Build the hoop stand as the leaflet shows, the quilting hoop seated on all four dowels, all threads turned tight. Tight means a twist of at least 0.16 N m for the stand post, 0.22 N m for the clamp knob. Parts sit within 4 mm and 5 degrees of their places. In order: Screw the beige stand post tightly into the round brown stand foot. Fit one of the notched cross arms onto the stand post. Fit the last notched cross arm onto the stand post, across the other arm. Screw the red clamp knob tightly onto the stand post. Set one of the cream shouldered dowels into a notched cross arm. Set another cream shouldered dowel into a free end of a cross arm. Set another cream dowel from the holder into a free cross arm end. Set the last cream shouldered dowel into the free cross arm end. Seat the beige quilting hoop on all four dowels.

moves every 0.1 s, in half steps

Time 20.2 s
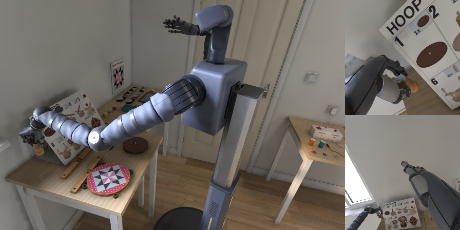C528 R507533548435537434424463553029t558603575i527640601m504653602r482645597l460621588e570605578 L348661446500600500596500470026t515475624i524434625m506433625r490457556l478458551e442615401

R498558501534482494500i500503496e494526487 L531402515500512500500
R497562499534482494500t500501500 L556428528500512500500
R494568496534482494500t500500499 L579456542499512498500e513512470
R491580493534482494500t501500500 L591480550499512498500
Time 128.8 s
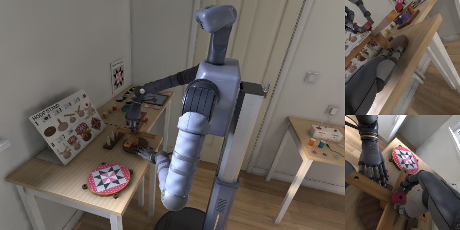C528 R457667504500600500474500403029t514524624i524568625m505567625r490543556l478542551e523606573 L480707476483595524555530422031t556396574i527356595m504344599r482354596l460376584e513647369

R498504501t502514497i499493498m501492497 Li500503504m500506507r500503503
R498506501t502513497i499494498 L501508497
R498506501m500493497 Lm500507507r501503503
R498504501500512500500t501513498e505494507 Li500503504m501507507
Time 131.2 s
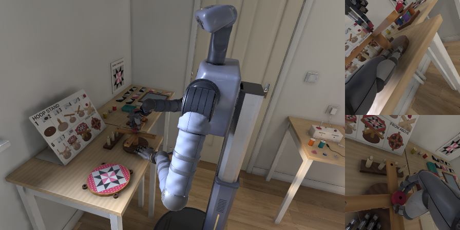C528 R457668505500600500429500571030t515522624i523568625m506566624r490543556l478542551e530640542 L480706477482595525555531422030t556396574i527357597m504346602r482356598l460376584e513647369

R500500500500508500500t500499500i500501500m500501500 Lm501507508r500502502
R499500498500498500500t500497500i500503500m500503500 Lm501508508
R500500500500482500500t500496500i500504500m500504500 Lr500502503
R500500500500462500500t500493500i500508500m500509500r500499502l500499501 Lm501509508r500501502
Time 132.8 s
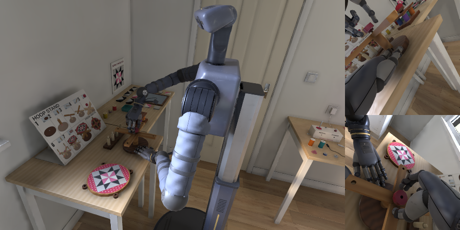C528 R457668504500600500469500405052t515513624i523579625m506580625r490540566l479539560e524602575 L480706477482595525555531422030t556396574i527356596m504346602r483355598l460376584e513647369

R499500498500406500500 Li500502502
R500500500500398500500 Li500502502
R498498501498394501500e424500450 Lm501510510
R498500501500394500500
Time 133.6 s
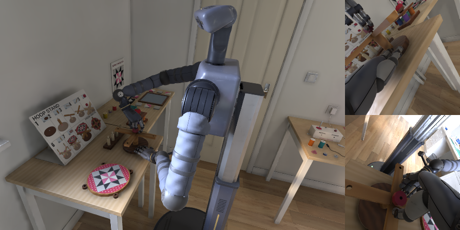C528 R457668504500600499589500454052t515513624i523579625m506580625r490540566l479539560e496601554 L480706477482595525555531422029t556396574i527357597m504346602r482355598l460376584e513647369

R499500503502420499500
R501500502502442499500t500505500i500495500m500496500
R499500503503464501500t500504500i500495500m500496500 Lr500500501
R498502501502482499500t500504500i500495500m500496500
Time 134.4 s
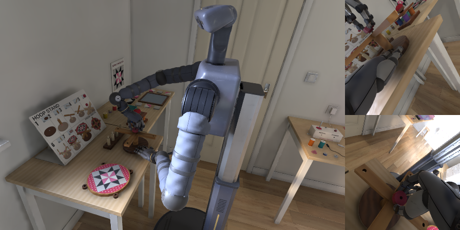C528 R457668504500600500600500496032t515521625i524568626m506569625r490540566l479539560e490599547 L480706477482595525555531422029t556396574i527357597m504347602r483356599l460376584e513647369

R500500500500534500500i500501500m500496501
R500502500500558500500m500495500e521504528 Li500501501r500499498
R498502501500582500500t501502500i499499500m500499500 Li500501501
R499500503500598500500t501508499i500497499m500498499r500500499 Lr499499497
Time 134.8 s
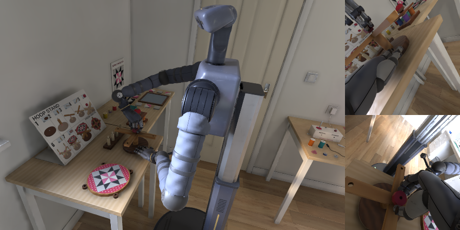C528 R457668504500600501587500450033t515520625i524568626m506568626r490540566l479539560e495601553 L480706477482595525555531422029t556396574i527357597m505347602r483356599l460376584e513647369

R499500503498604501500t501512498i500494499m500495498r500500497l500500498 Li500499500r499499497
R498500501498604501500t501513498i499493499m500493497e569508564 Lr499499497
R498500501498604501500m500492497r500500497l501500497 Lr500499496
R498500501500606500500t502511498r500500497 Lr500498495
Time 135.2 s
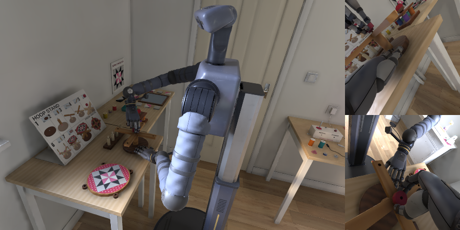C528 R457668504500600500529500404030t514523625i524567626m506568626r490540563l479539557e509603565 L480706477482595525555531422030t556396574i527356596m504346602r482355597l460376584e513647369

R498500501500606500500r500500497l501501497e575494552 Lr500498495
R496500502499602503500r500500497 Li500499499r500500501
R499500503499596503500 Lr500502504
R499500503499590503500i499494498r500501497l500500498e555508522
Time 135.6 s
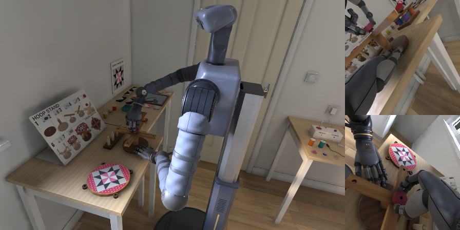C528 R457668504500600500458500409030t515523624i524567626m506568626r490540560l479540554e523602575 L480706477482595525555530422031t556396574i527355595m505346601r482355597l460376584e513647369

R498500501500586500500e560546502 Lm500511510r500501501
R498500501500586500500e565578483
R499500503501592502500r499501498l500501498e558586468
R499500503501598502500 Lm500512511r500501502
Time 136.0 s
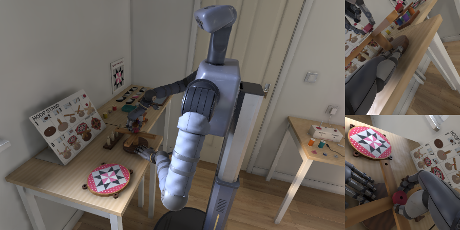C528 R457668504500600500411500454030t515523624i524568625m506568626r490541557l479541552e535615572 L480706477482595525555530422031t556396574i527355595m504346601r482355597l460376584e513647369

R499500503503600501500 Lm501511511
R499500503503604501500r500502499l500501499 Lr500501501
R499500503500606500500
R499500503500606500500
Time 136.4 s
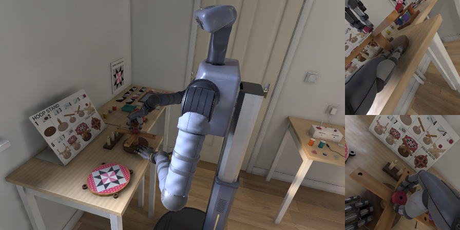C528 R457668504500600499404500527030t516523624i524567625m506568626r490543556l478542551e537630559 L480706477482595525555530422031t556396574i527355595m505346601r482355597l460376584e513647369

R501500502502596499500 Lm500511512
R501498502502578499500t499509498i499495499m500494498e468540422 Lm500513513r500501502
R501498502502554499500t499507498i499496499m500495498 Lm500512512
Lm500512512
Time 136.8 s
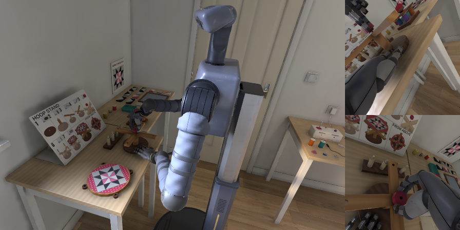C528 R457668504500600499429500570031t515522624i524567625m507568626r490543556l478542551e531640543 L480706477482595525555531422030t556396574i527355595m505346602r482355598l460376584e513647369

R503500501502506499500l500500501 Lm500512512r501500500
Rt500509499
R500498500t500510499i500495499m499494498
R500498500500502500500t500505499i500497499m500497499
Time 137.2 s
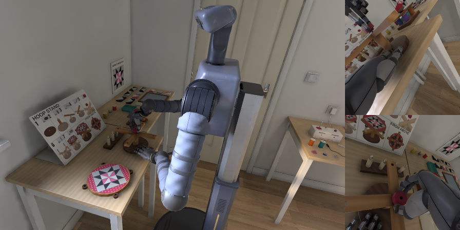C528 R457668504500600500429500571030t515522625i524567625m506568626r490543556l478542551e531640542 L480706477482595525555531422031t556396574i527355595m505346602r483355597l460376584e513647369

R503500501500508500500t500500499i500499500m500499500 Lr500501500
Rt500498500i499502500m500501500 Lr499500500
R503500501500496500500t500497500i499503500m500503500 Lm500513512r499500500
R503500501500480500500t500496500i499504500m500504500
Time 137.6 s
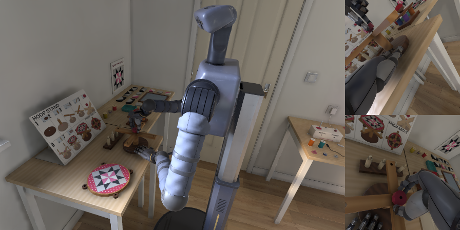C528 R457668505500600500430500571036t515520624i524570626m506570626r490543556l478542551e531641541 L480706477482595525555531422030t556396574i527355595m505347602r482355597l460376584e513647369

R500500500500462500500t500493500i500508500m500509500r500499502l500499501
R498500501500440500500i500510500m500509499r500497503l501498503e519468564
R497500499500416500500t500497500i500507500r500498506l501498505
R500500500499400498500r500499504l501500504
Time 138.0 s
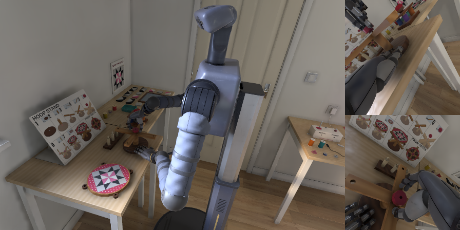C528 R457668504500600501407500538051t515514624i523580626m506579625r490541559l478540554e535635553 L480706477482595525555531422030t556396574i527355595m504347602r482355597l460376584e513647369

R500500500499394498500l500500502
R499500498498396501500r500500502l500500502
R499500498498398501500
R499498498498400501500r500500502e476416556
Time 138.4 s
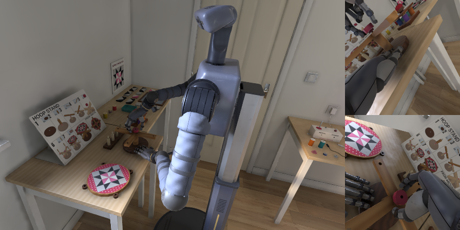C528 R457668504500600501410501455051t515514624i523580626m506580625r490541563l478540558e537620569 L480706477482595525555531422030t556396574i527355595m504347602r482355597l460376584e513647369

R499498498498406501500r500500502l501500501e454404549
R498500501497412499500r500500502e441404534
R497500503497416499500r500500502l500500501
R497498503497418499500
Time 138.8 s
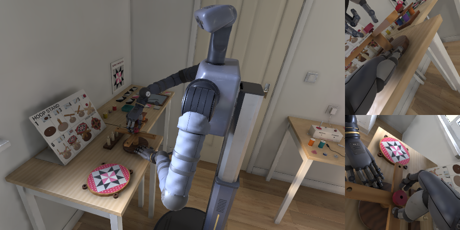C528 R457668504500600501455500411051t515514624i523580626m506580625r490540565l478540559e527603576 L480706477482595525555531422030t556396574i527355595m504347602r482355597l460376584e513647369

R500500500499414498500l500499501
R500500500500406500500 Lm500512512
R499500498500398500500
R499500498500396500500e421500449 Lm501512512
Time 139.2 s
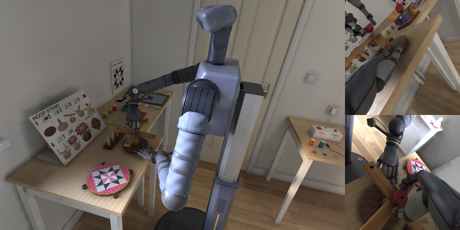C528 R458668504500600500513500401051t515514624i523580626m506580625r490540566l478539560e515604569 L480706477482595525555531422030t556396574i527355595m504346602r482355597l460376584e513647369

R497500499500394500500
R498500501500394500500
R500500500500396500500e429488437
R501502502502396499500
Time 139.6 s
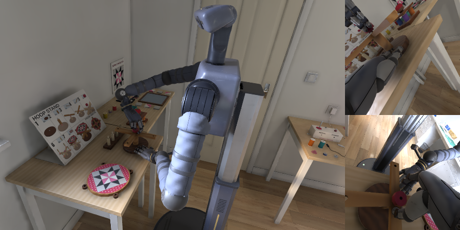C528 R458668504500600499578500438051t515514624i523580626m506580625r490540566l478539560e500602557 L480706477482595525555531422031t556396574i527355595m505346602r482355597l460376584e513647369

R499502503503402501500t500505500i500495500m500495500
R499502503503420501500
R499500503502442499500t500505500i500495500m500495500
R499502503502464499500t500504500i500494500m500495500 Lm500513513
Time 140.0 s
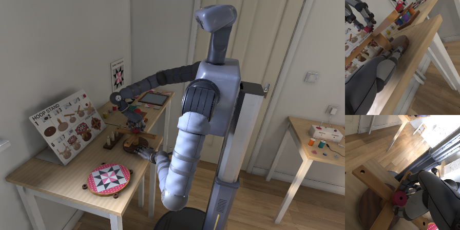C528 R458668504500600500600500492042t515518624i523575626m506575625r490540566l478539560e491600548 L480706477482595525555531422031t556396574i527355595m505346602r482355597l460376584e513646369

R498500501500482500500t500504500i500494500m500496500
R500500500500498500500i500494500m500496500
R500500500500506500500t500499500i500494500m500496500
R500502500500508500500i500494500m500496500e500494504 Lm500512512
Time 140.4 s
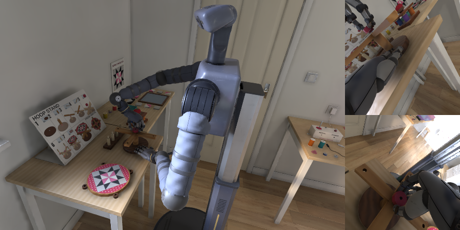C528 R458668504500600500600500497034t515520624i524568626m506569625r490540566l478539560e491600547 L480706477482595525555531422030t556396574i527355595m504346602r482355597l460376584e513646369

R498502501500514500500i500499500m500496500
R498500501500534500500m500496500
R498500501500558500500t500502500i500497499m499500500 Lm500511511
R497500499500580500500t500506499i500494499m500498499r500500499l501500499 Lm501513512
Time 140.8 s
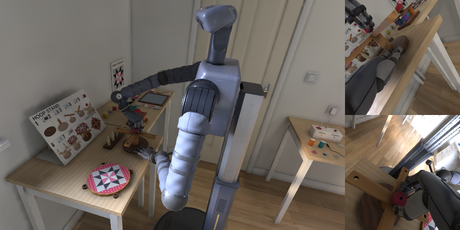C528 R458668504500600500594500467033t515519624i524567626m506568626r490540566l478539560e493601551 L480706477482595525555531422031t556396574i527355595m504346602r482355597l460376584e513647369

R498502501500596500500t501510498i499493498m500496498r500500497l501500497e550512555
R498502501500604500500t501510498i499493498m500495498 Lm500512511
R498502501498606501500t502510498i499493498r500500497l501500497 Lm500512512
R498500501499606503500t503511499r500500497l501501497 Lm500512512
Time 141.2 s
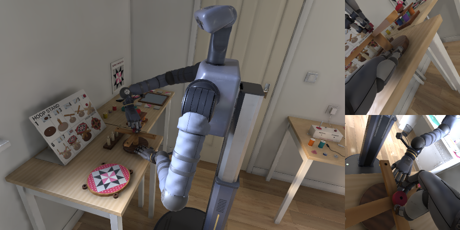C528 R457668504500600500554500416030t514521624i524566625m506567625r490540563l479539556e505603562 L480706477482595525555531422030t556396574i527355595m504347602r482355597l460376584e513647369

R499500503501604502500e578496560
R499500503500604500500i498492499r500500497l500500498
R499502503498602501500t503510498i498492498l500500498
R499502503498596501500i498491498r500501497l500500498
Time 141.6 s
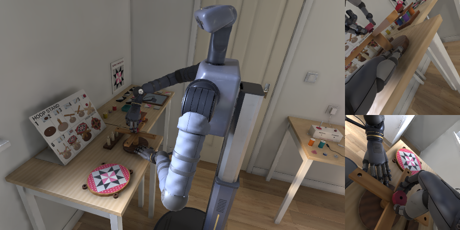C528 R457668504500600500473500404030t514522624i524566626m506567625r490540559l479540553e520603573 L480706477482595525555531422031t556396574i527355595m504346602r482355597l460376584e513647369

R501502502498590501500e557510521 Lm500513512
R500502500500588500500e560544502
R500500500501586502500t503510498r499501499l500501499e565574483
R501502502501590502500e557586466
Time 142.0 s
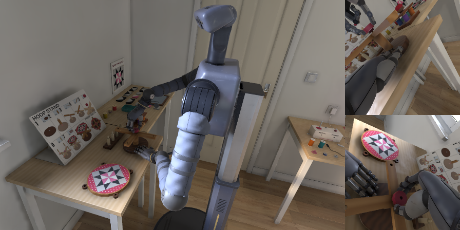C528 R457668504500600499421500439030t514522624i524566626m506567625r490541557l479540552e533610574 L480706477482595525555531422030t556396574i527355595m504347602r482355597l460376584e513647369

R501502502503596501500
R501502502502602499500r500501499l500501499
R501500502502604499500
R501500502503606501500
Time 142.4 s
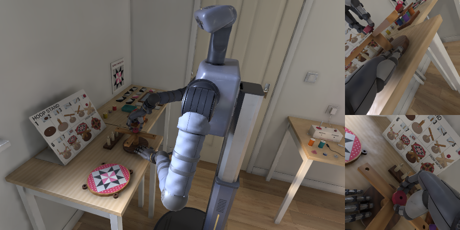C528 R457668504500600499400500508030t515522624i524566626m506567625r490542556l478542551e538627563 L480706477482595525555531422030t556396574i527355595m504347602r482355597l460376584e513647369

R501500502503606501500
R503500501502598499500
R503500501502578499500
R502500499502554499500e474522446
